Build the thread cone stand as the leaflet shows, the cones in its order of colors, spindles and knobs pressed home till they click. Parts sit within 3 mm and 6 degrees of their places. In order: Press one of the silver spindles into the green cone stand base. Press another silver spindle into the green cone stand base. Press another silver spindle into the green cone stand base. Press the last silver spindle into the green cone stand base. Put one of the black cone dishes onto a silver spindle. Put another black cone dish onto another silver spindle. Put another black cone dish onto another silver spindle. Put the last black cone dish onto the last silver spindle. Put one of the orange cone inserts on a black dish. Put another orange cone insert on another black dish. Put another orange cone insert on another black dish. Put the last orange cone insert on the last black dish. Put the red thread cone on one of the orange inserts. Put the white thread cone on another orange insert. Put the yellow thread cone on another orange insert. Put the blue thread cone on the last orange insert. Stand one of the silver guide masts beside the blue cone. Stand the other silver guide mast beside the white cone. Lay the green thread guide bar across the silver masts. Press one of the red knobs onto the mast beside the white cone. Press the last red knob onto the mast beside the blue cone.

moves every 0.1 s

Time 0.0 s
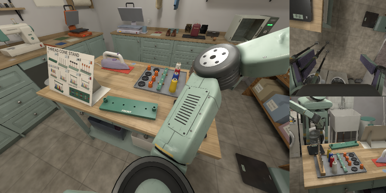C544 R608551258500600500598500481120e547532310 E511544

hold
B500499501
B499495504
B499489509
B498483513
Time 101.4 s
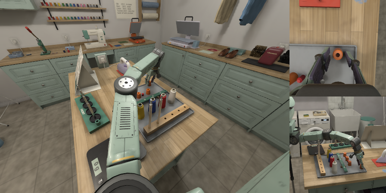C540 R511607428483595526584500555046e480560332 E476540

R500500500500500500460
R500500500500500500460
R500500500500500500460
R500500500500500500465
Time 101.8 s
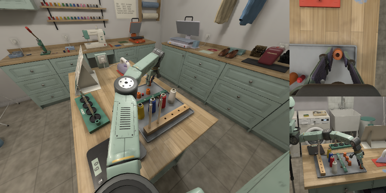C540 R511607428483595526584500555030e480560332 E476540

hold
hold
hold
hold
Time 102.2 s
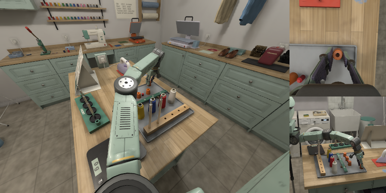C540 R511607428483595526584500555029e480560332 E476540

hold
R496484498500499500500
R490469495500497500500
R474459488500493500500
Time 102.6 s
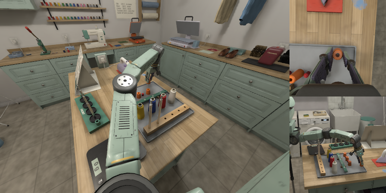C540 R508599426483595525582500557029e479557332 E476540

R458462480500488500500
R447467476500485500500
R444470473500484500500
R444473473499485500500
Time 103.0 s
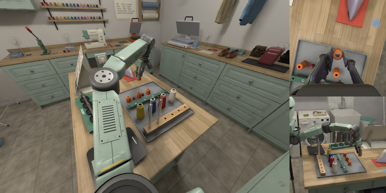C540 R490587418478595523571499570029e464548325 E476540

R442473473499484500500
R443474473499484500500
R444474473499484500500
R443474472499484500500
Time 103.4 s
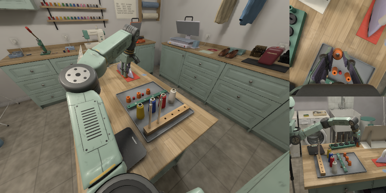C540 R463574406474595516551499586029e450541316 E476540

R441476472499483500500
R441482473499484500500
R440487473500484500500
R438490473500483501500
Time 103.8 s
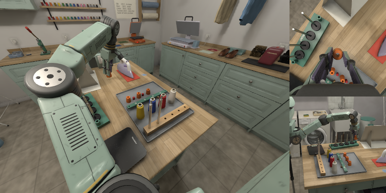C540 R438567395471595510530499595029e440537306 E476540

R438493473500483501500
R439495474499486500500
R437496473499490500500
R439498474500495500500
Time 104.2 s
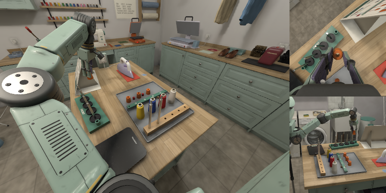C540 R412565384470595504512500599029e432536297 E476540

R442501475
R457509482
R474517489e484511488
R488514495
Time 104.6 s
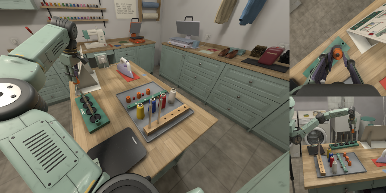C540 R396570377470595504512500599029e424539290 E476540

hold
hold
hold
hold
hold
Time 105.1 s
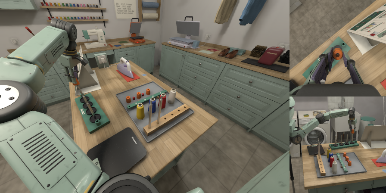C540 R396570377469595504512500599029e423540289 E476540

R500503500
R500506501
R499508501
R500508500
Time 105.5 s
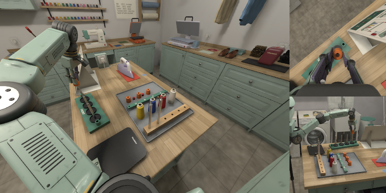C540 R396572378469595504512500599029e423541289 E476540

R500509499
R500509500
R500506500
hold
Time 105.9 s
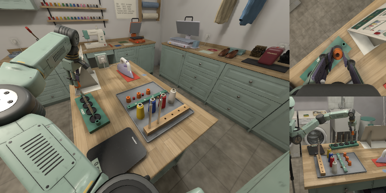C540 R396575377469595504512500599029e421542288 E476540

hold
R500500500
R500503500
R500514500
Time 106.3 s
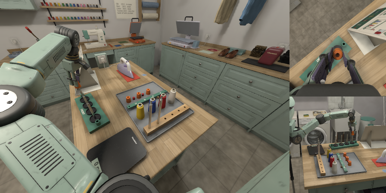C540 R396576377469595504512500599029e421542288 E476540

R499527500
R499536500
R500540500
R501541500
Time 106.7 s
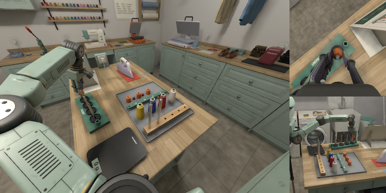C540 R396591377469595504512500599029e417547286 E476540

R500539500
R500530500
R500519500
R501509500
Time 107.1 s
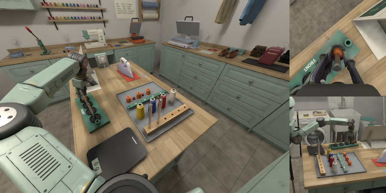C540 R396602378469595504512500599029e414553285 E476540

hold
hold
R500500500500500500513
hold
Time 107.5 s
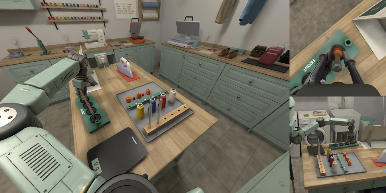C540 R396603377469595504512500599030e414553285 E476540

hold
hold
hold
hold
R500484500500500500504
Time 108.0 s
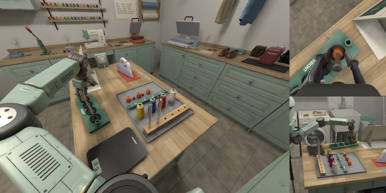C540 R396603377469595504512500599042e414553285 E476540

R499467500
R500448500
R501440500
R508441502499503500500
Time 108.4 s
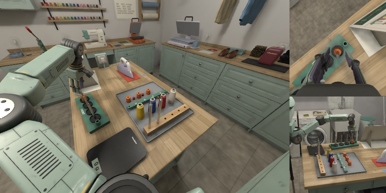C540 R396584377470595504512500599046e419545287 E476540

R516447504499508499500
R532469508499516497500
R546490511499522496500
R559506513498527496500
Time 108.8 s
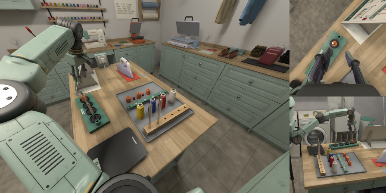C540 R408570380474596509532500595046e423539289 E476540

R562514514498529496500
R563518514498530495500
R564519514497531495500
R562518514496530496500
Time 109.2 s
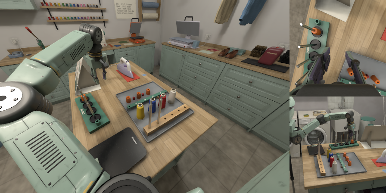C540 R433576385484598514567500574046e424542292 E476540

R565518514496531496500
R563518514495530496500
R562518513495529497500
R563518514495530498500
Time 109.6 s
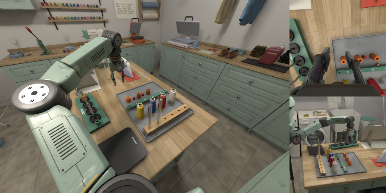C540 R460583391494599512592501539046e430547303 E476540

R563518513496530498500
R563518513495530498500
R562518513495530499500
R562518513495530500500
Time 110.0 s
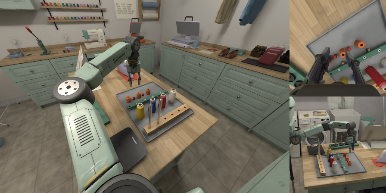C540 R486591396500600505600500496046e443552316 E476540

R559519513496528501500
R544520510497521501500
R530519506498514500500
R514512503499507500500
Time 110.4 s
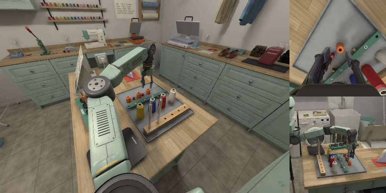C540 R505599400500600500594500465046e457557326 E476540

hold
R500500500
hold
hold
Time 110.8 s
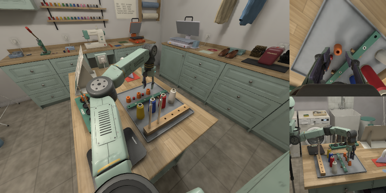C540 R506600400500600500593500463046e458557326 E476540

R500509500
R500517500
R500520500
R500516500
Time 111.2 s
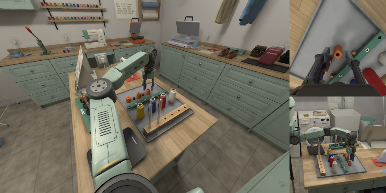C540 R506605400500600500593500463046e457560326 E476540

R500510500
hold
hold
hold
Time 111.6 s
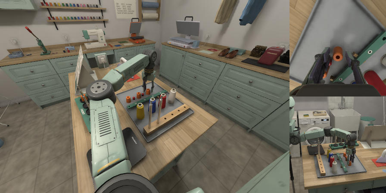C540 R506608400500600500593500463046e456561326 E476540

R500499500500500500460
R500500500500500500460
R500500500500500500460
R500500500500500500461
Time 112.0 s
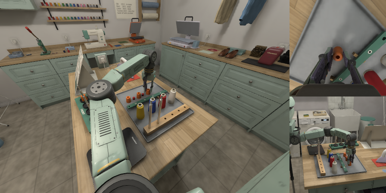C540 R506608400500600500593500463030e456561326 E476540

hold
hold
hold
hold
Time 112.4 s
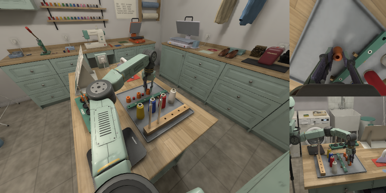C540 R506607400500600500593500463029e456561326 E476540

hold
hold
R499483499
R496465498
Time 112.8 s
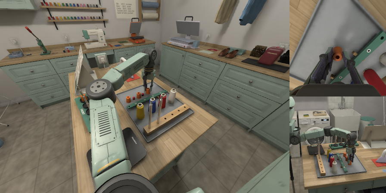C540 R506603400500600500593500463029e457560326 E476540

R486451495501496500500
R472449491500492500500
R456456486500489500500
R447465482500486500500
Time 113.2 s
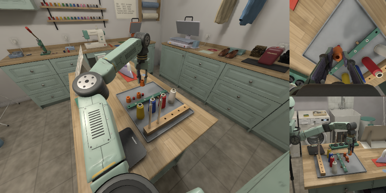C540 R493584396500600501597501475029e452550321 E476540

R442471480499484500500
R441472480499484500500
R441473480499485500500
R440473479500485500500
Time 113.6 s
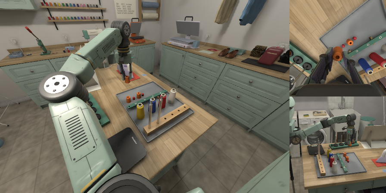C540 R469573388500600500600500497029e439545310 E476540

R439477478500484500500
R437482477499483500500
R437489477499483500500
R436494476499483501500
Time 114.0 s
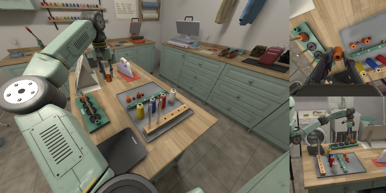C540 R442566378501600500598499521029e429541298 E476540

R437496475500483501500
R437497474500484500500
R437499474500489500500
R441503476499495500500
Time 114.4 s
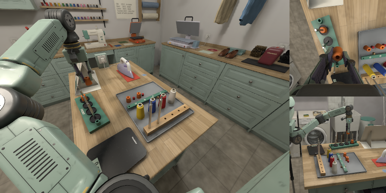C540 R416565368501600500592499539029e421542287 E476540

R455511482499498501500
R471517489
R488514496
hold
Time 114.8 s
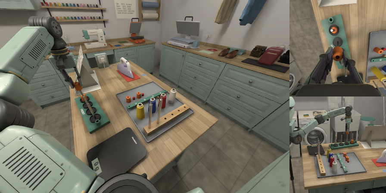C540 R406570364500600500592500540029e416545282 E476540

hold
hold
hold
R501503501
R501506501
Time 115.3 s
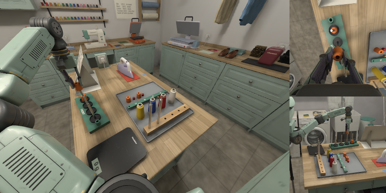C540 R406571364500600500592500540029e416545282 E476540

R500508501
R500508500
R500509500
R500509500
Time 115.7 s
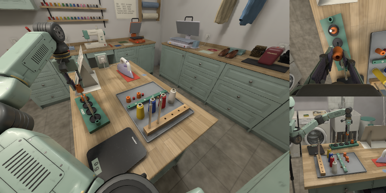C540 R406575364500600500592500540029e415547281 E476540

R500506500
hold
hold
hold
R500513500
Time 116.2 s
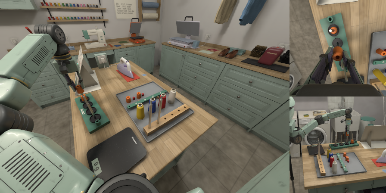C540 R406576364500600500592500540029e415547281 E476540

R500528500
R500539500
R500541500
R500540500
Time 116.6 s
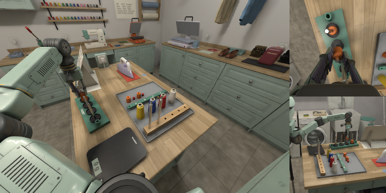C540 R406589364500600500592500540029e411554278 E476540

R500538500
R500529500
R500519500
R500509500
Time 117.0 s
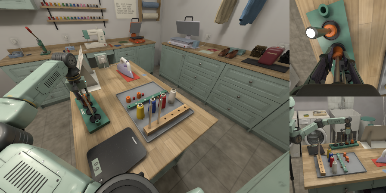C540 R406602364500600500592500540029e408560276 E476540

hold
hold
R500500500500500500513
hold
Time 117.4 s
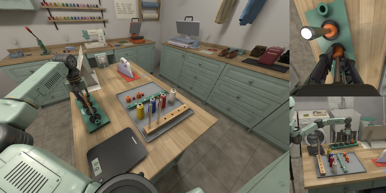C540 R406603364500600500592500540032e408561276 E476540

hold
hold
hold
hold
R500482500500500500504
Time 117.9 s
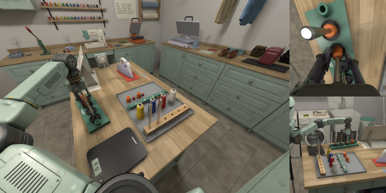C540 R406603364500600500592500540042e408561276 E476540

R500463500
R500444500
R501436500
R504437501500498500500
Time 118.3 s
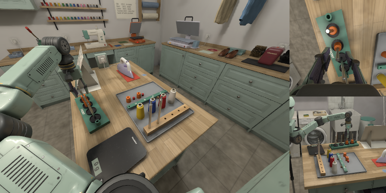C540 R406582364500600500592500540046e412551279 E476540

R511444503500495500500
R527467508500488500500
R543493514500481500500
R556513518500475500500
